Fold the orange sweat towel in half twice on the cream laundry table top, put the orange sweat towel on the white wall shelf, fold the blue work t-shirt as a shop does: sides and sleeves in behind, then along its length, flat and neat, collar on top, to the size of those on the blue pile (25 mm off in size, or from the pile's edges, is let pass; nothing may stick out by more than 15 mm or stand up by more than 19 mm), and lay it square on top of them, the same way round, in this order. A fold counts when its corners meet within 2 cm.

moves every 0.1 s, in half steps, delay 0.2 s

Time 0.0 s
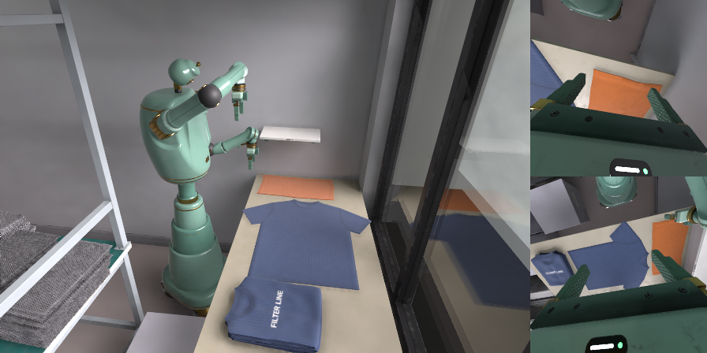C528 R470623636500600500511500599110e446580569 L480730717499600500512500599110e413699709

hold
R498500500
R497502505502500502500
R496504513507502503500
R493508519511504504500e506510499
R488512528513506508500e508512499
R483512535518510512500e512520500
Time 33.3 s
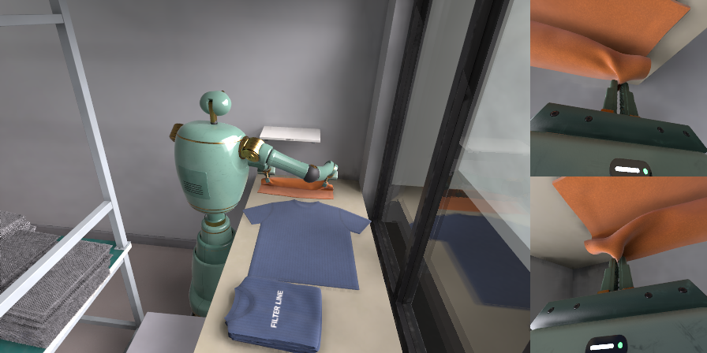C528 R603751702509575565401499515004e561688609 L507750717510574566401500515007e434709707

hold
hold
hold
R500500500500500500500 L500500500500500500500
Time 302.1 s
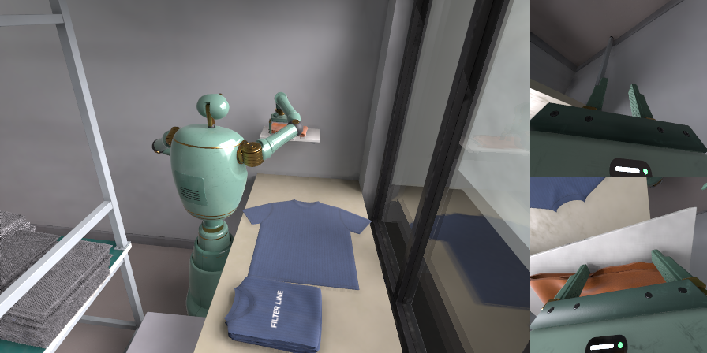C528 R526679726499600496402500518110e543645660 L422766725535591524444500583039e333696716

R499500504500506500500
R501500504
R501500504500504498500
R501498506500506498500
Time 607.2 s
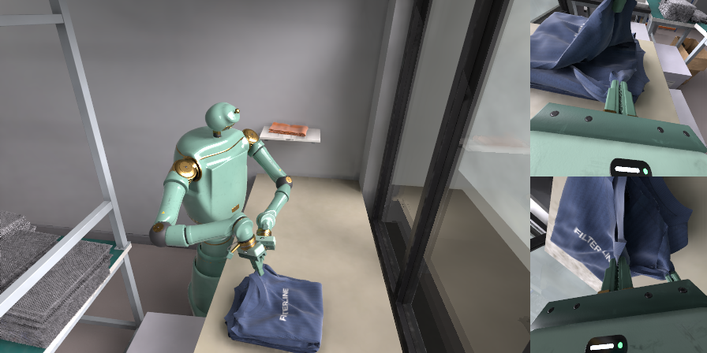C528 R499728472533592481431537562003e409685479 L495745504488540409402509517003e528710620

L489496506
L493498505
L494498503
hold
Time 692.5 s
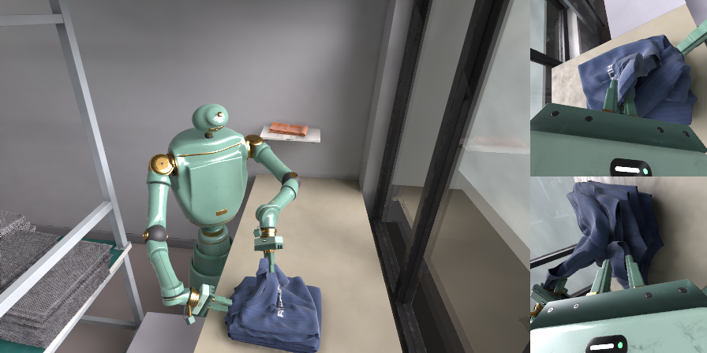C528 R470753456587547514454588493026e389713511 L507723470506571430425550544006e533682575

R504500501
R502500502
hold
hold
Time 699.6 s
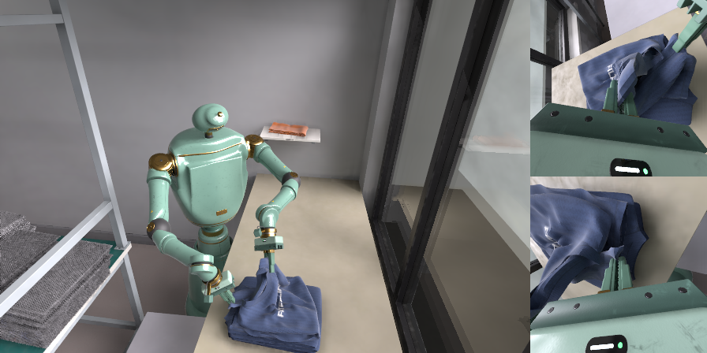C528 R472746456542590507411543485003e396698502 L507723470506571430425550544006e533682575

hold
R500498502
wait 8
R494490501 L505492503498498502500
R490480499500500498500 L511484506495494505500
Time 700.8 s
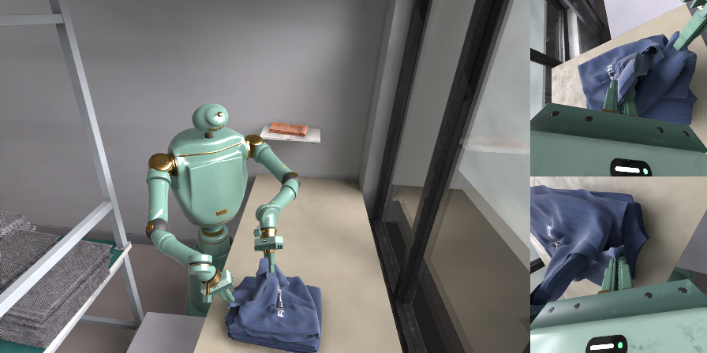C528 R472746456543590507411544485003e396698502 L507723470506571430425550544006e533682575

R484466498499502496500 L518474512489490510500
R477456497499502494500 L522468513486488512500
R471448498499500492500 L528462514484486514500
R469444498499500492500 L533458515482486517500
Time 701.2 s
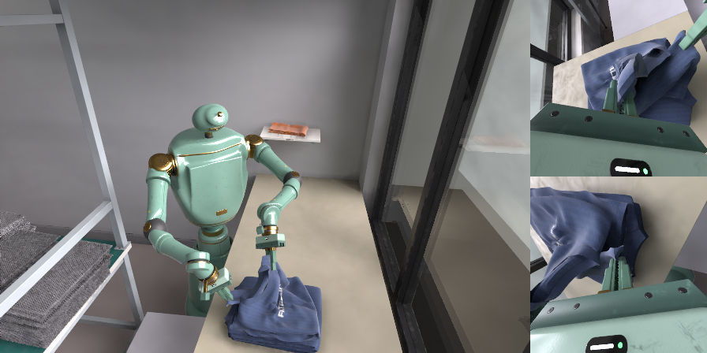C528 R470740455545589506412546486003e391697501 L510719471506567426421548537006e538682579

R471442496499502492500 L535456517482484517500
R475442496499502492500 L535456517482484517500
R479444497499502492500 L533458515480484517500
R483446496499502492500 L530460514481482519500
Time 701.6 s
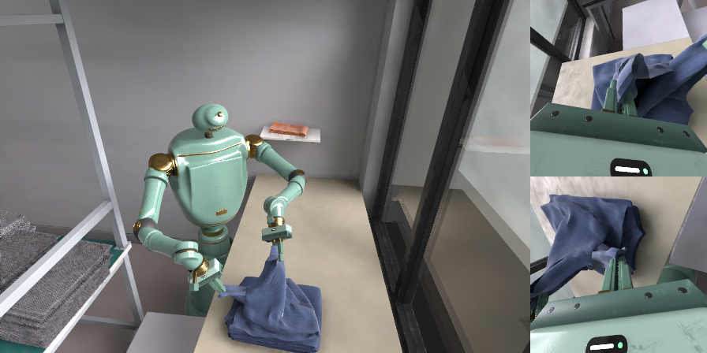C528 R463728454550586504415550486003e382695499 L517710474507558419412542522006e544683586

R487446496499500492500 L530460514483482519500
R491448493497500492500 L532460513482484517500
R497450492497502494500 L532462513484484518500
R499452494497504494500 L530466514487484522500
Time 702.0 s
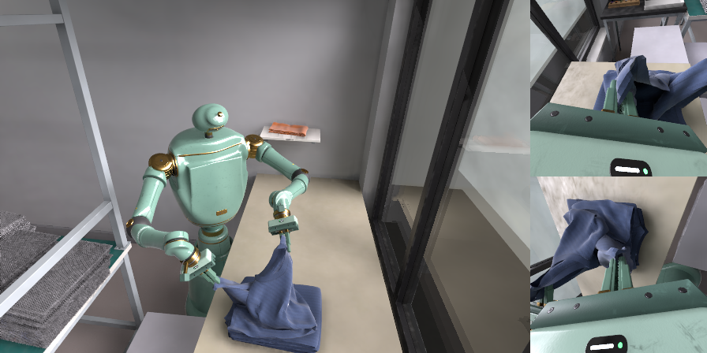C528 R460717453555583503418555486003e378691498 L525701477511548413405531505006e548686592

R499452494495504493500 L530466512489484524500
R499454492495504493500 L528466512489484524500
R501456492495502495500 L528468512489482522500
R501456494495502495500 L528470512487482522500
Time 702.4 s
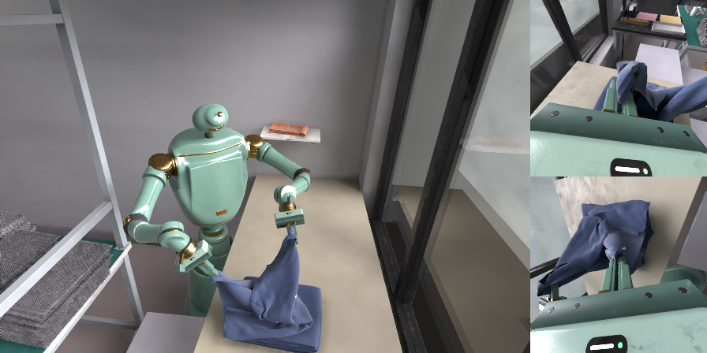C528 R460705451560580498420559487003e377688497 L532693480514541410401512490006e550686596

R501458494495504495500 L528470512489484524500
R501458494495504493500 L528468512489484524500
R501458494495502493500 L528468510489484524500
R501458494495502495500 L528470510489484522500
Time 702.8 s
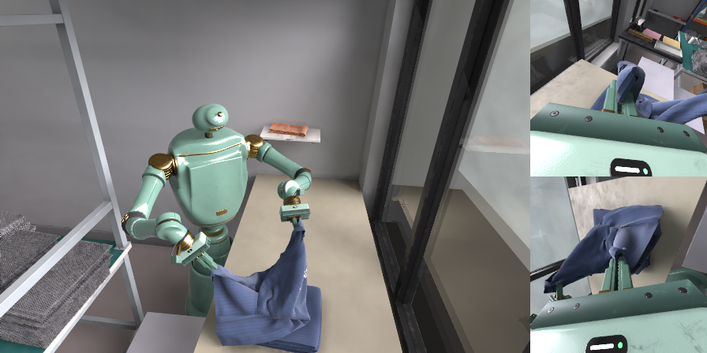C528 R461698449562578494422561486003e377685496 L538688482518537409402496479006e551687598

R501458494497504494500 L528472510489484522500
R501460494497504494500 L526472510487484524500e499512504
R501460494495504495500 L526470510487484524500e496512503
R501460494495502493500 L526470512489484524500
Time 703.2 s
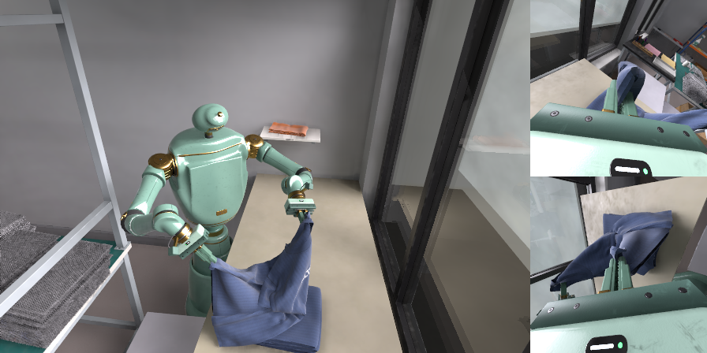C528 R461688447566575490425564486003e377682495 L545681485523533408409474468006e551689600

R501460496495502493500 L526470512489484522500
R501462496495504495500 L526472510489484522500
R503460493495504495500 L524474511489484524500
R503462493495504493500 L524474513487484524500
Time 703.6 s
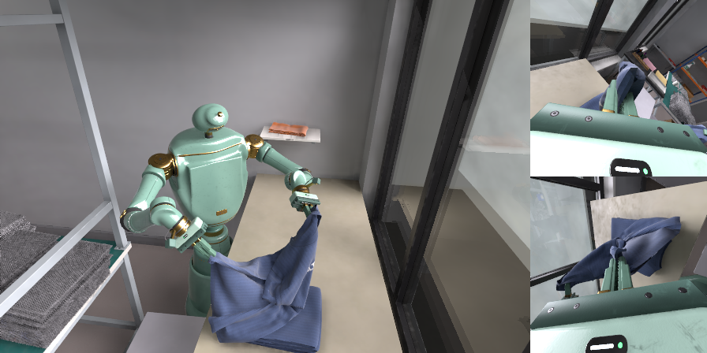C528 R461680446568572486427567486003e378679494 L550676487528530409418459461006e551690600

R503462495497506492500 L524472513487486524500
R505462495497506494500 L524472511487486524500
R507462493495504495500 L524472511489486524500
R507462493495504495500 L524474511489486524500
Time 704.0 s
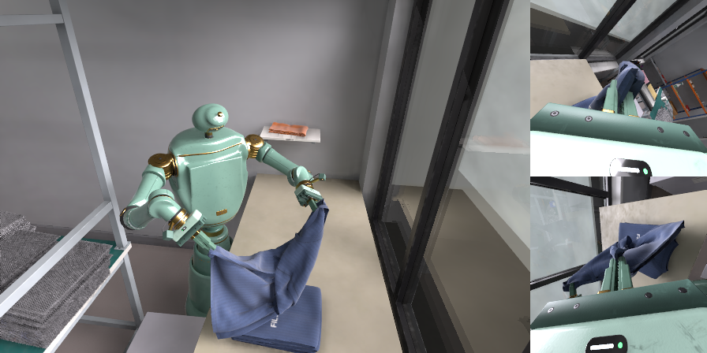C528 R462672445571568482430570486003e379676493 L555670489532528410432441457006e551690600

R505464495497504492500 L522474511487486524500
R505464495497504492500 L522474513488486526500
R507464493495506495500 L522474513487486524500
R509462493495506495500 L522474511489486524500
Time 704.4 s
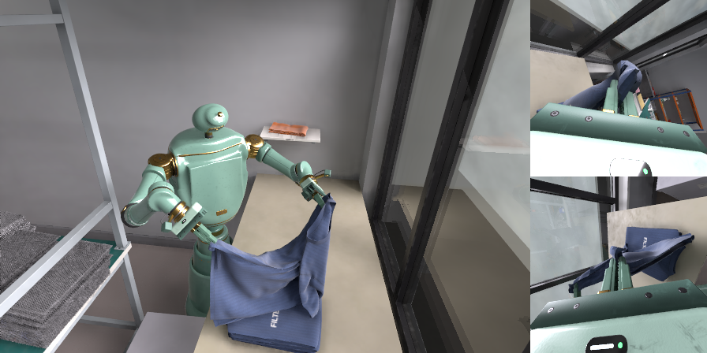C528 R464665443573564478432572486003e381673493 L560665491537527411449426457006e550690599

R509464495497504492500 L522476511489486524500
R509464495497504492500 L522476511487486524500
R509464495495506495500 L520476511487484524500
R511466494495506495500 L520476511487486524500
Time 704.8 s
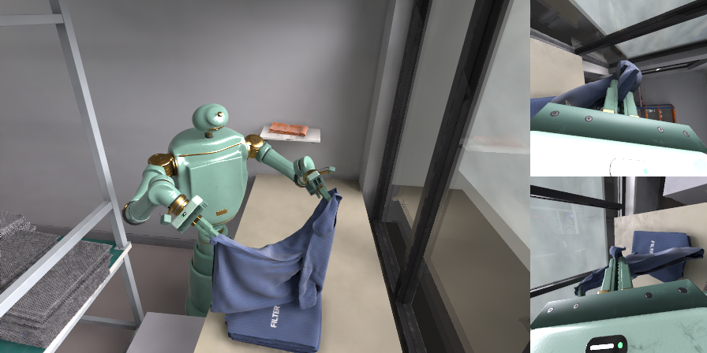C528 R466657441575561474435575487003e383670492 L565660493541527413468415459006e550690597

R511466494495504493500 L520476513487486524500
R511466494497504492500 L520478511489486524500
R509470495497504494500 L518478510491488522500
R507474495497504494500 L516480510491488520500
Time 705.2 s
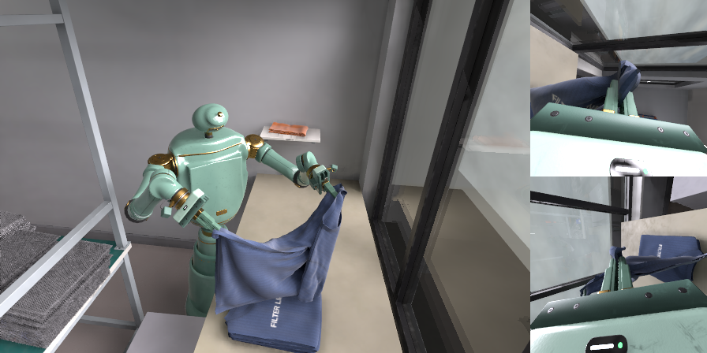C528 R469650440577556469438577487003e386667492 L570655495545527415488407465006e549689595

R506480497497504496500 L511486508492490515500
R504484499497502496500 L507490505496494511500
hold
hold
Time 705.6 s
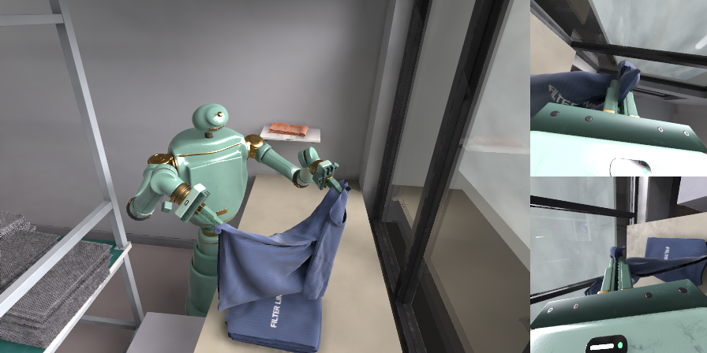C528 R470645438577554466440579487003e388665492 L573652497548528417503405470006e548687593

R498498500 L498498502498500500500
hold
L500498502
hold
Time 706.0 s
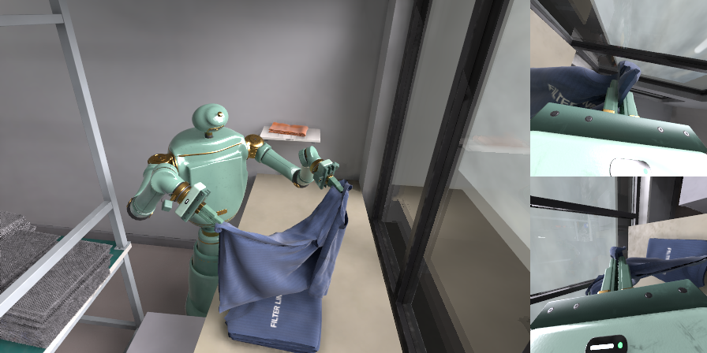C528 R470645438578553466440579487003e388665492 L573651497548528417505405470006e548688593

hold
hold
hold
hold
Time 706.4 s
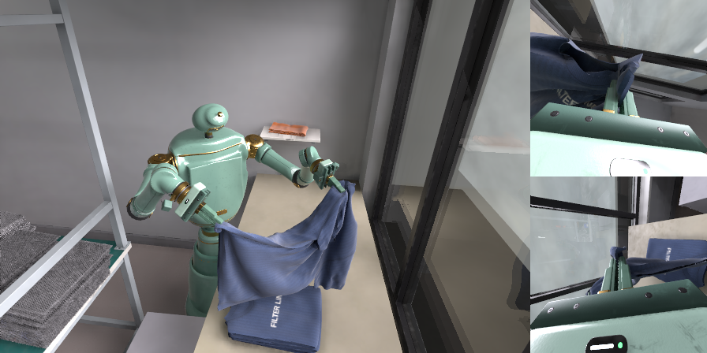C528 R470645438578553466440579487003e388665492 L573651497548528417505405470006e548688593

hold
hold
hold
hold
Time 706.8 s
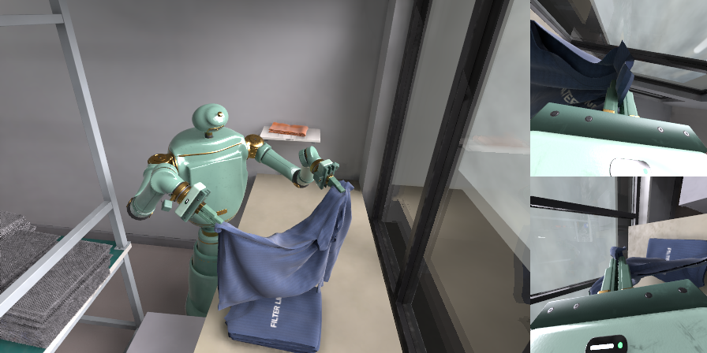C528 R470645438578553466440579487003e388665492 L573651497548528417505405470006e548688593

hold
hold
hold
hold
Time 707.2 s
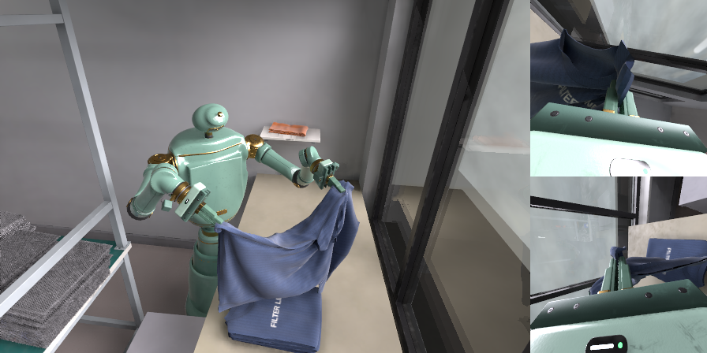C528 R470645438578553466440579487003e388665492 L573651497548528417505405470006e548688593

hold
hold
hold
hold
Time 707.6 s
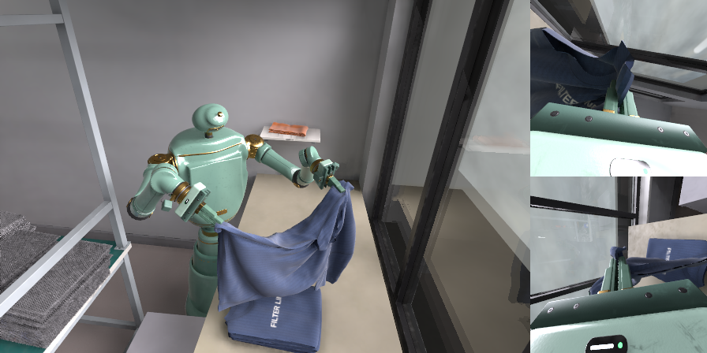C528 R470645438578553466440579487003e388665492 L573651497548528417505405470006e548688593

hold
hold
hold
hold
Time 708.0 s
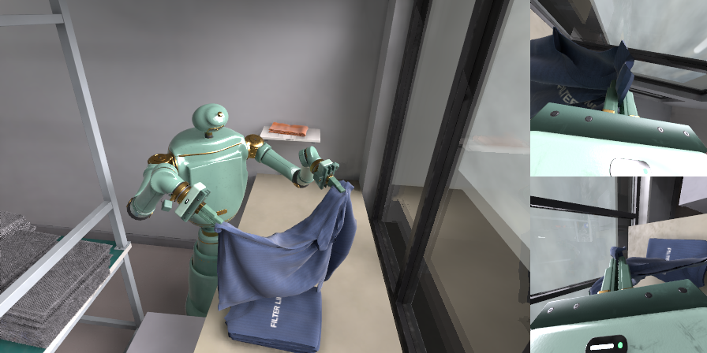C528 R470645438578553466440579487003e388665492 L573651497548528417505405470006e548688593

hold
hold
hold
hold
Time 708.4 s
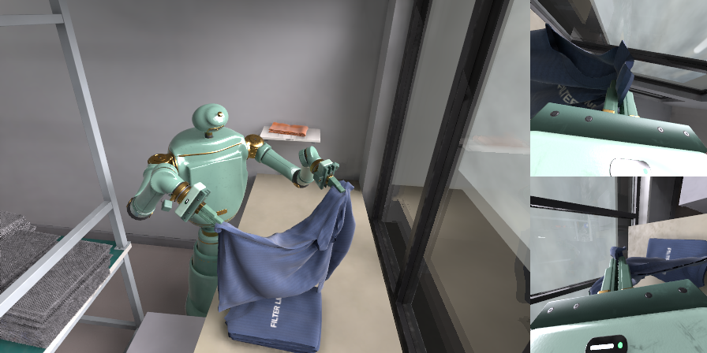C528 R470645438578553466440579487003e388665492 L573651497548528417505405470006e548688593

hold
hold
hold
R504490499500502500500 L505492505500498502500
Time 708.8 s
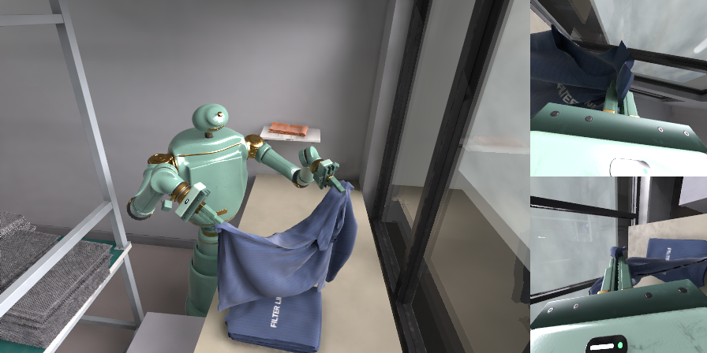C528 R470645438578553466440579487003e388665492 L573651497548528417505405470006e548688593

R508482497500502498500 L513486508e499494494
R514472496497504496500 L522480513501496504500
R517462493497506494500 L531474516501494506500
R523454493497506492500 L537468521501492508500
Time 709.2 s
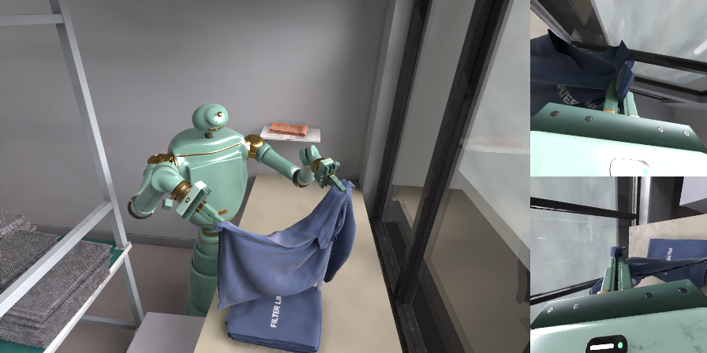C528 R472642437578552465441579487003e390662492 L575650498548529417506405470006e548686592

R525450490495508493500 L542464522501492508500
R527446488495508493500 L544464522501492508500
R527444488497508492500 L544464524501492510500
R527446488497508492500 L542462524501492510500
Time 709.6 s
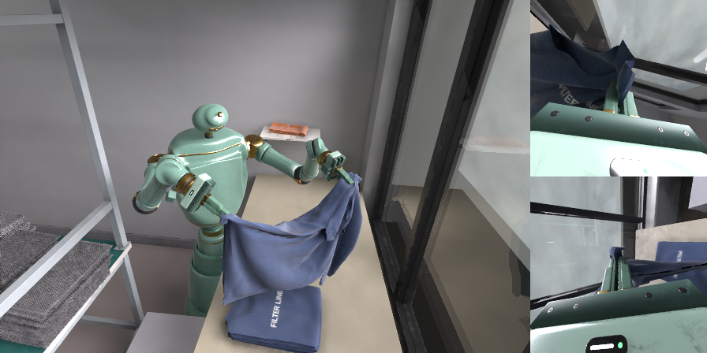C528 R477633435578548460444582488003e397655493 L584643502551533421513406469006e550679592

R525446490495508493500 L542462524501492508500
R525446490495508493500 L544462522501492508500
R525448488495508493500 L542464522501492508500
R523452489495508493500 L538466523501492508500
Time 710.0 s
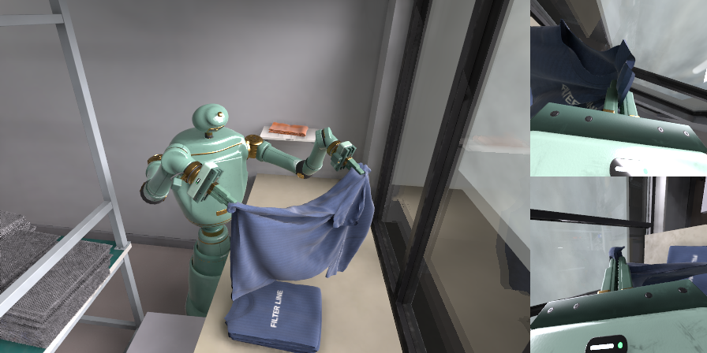C528 R483621432578543455447584489003e405645496 L593636506553538424521407469006e551670591

R519458491497506492500 L533470519501492506500
R513466494497504494500 L524476515501494504500
R510476497497504496500 L516484510501496504500
R504488497
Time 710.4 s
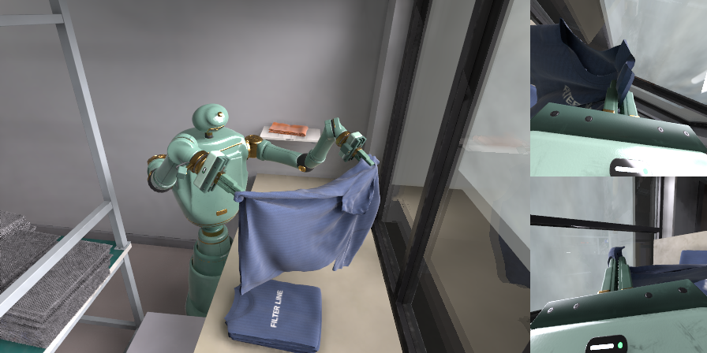C528 R488612430578538451450586489003e410636501 L602629510554541427528409469006e552662591

R500494500
L498498502
hold
hold
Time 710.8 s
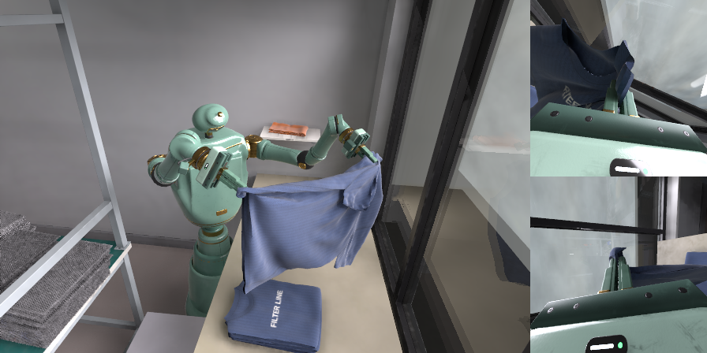C528 R489610430578537449451587489003e411635502 L603628511555542428529410469006e552661591

L500498502
hold
hold
hold
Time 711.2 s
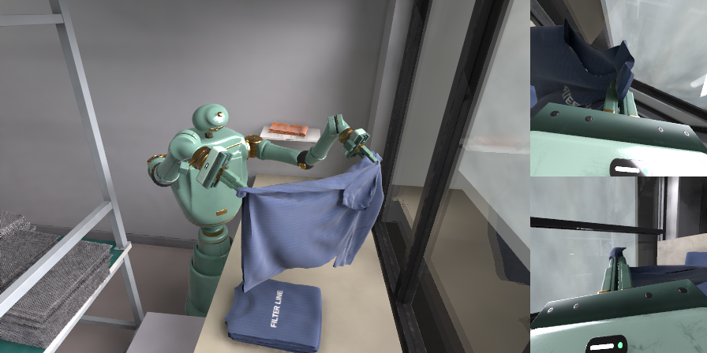C528 R489610430578537449451587489003e411635502 L603628511555542428529410469006e552661591

hold
B499499503
B497498511
B493495523
B489493536
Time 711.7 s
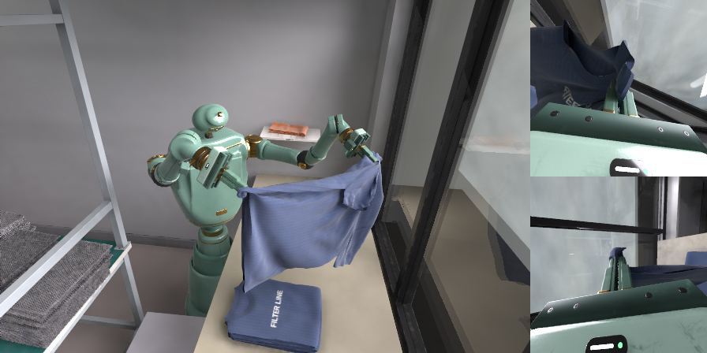C528 R491610430578537450451587488003e412635502 L604628513556542429530410469006e551661593

B486490548
B484488557
B482486565
B480485571
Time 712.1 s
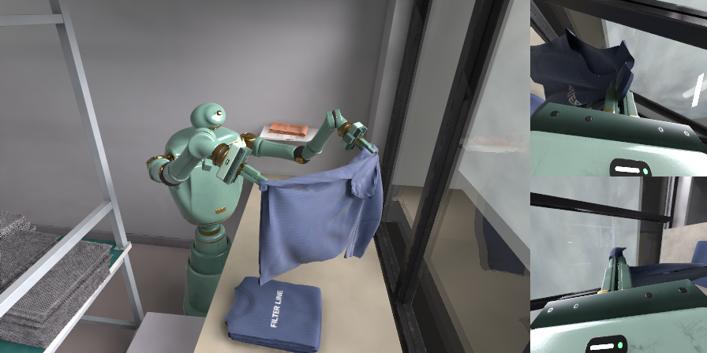C528 R509610444584537461453587482003e421635503 L610628541565542437533410474006e547661612

B479484575
B478484576
B478484575
B479484573
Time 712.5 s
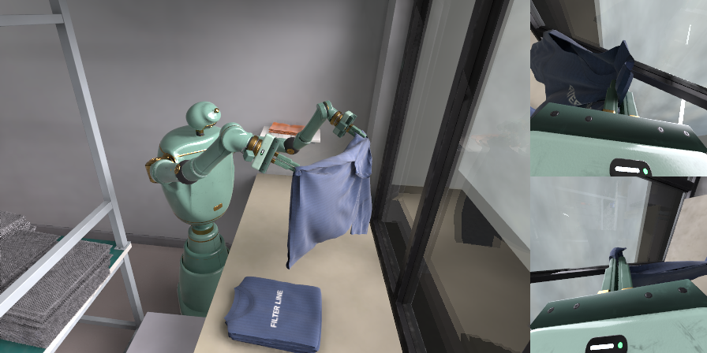C528 R534610469591537481459587472003e435635508 L610628587577542453538410482006e533661642

B481485568
B483487561
B485489552
B488491542
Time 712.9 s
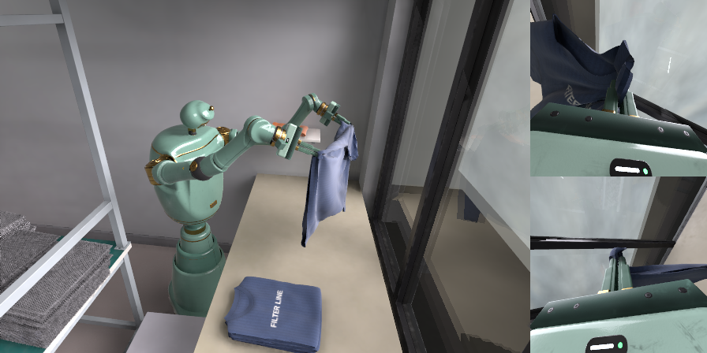C528 R551610497593537500465587464003e447635515 L602628628585542469541409490006e515661667

B491494530
B495497517
hold
hold
